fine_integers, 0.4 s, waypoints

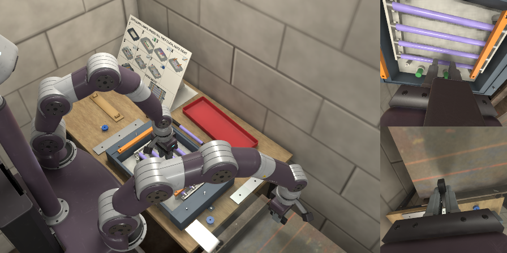R 482 -448 122, -2 1 -100, -100 -1 2, 14. L 381 7 99, 0 -1 -100, 2 -100 1, 27. Base. Camera -128 -682 1241, 45 48 -75, 73 -68 -1
48161,-44798,12218,22342,-22014,-284,1369,38100,669,9882,31320,241,55,2678,0,0,0

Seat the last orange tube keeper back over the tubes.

48070,-44772,12387,22243,-21930,-471,742,35880,16955,10065,31440,237,-58,2678,1,-3,-2
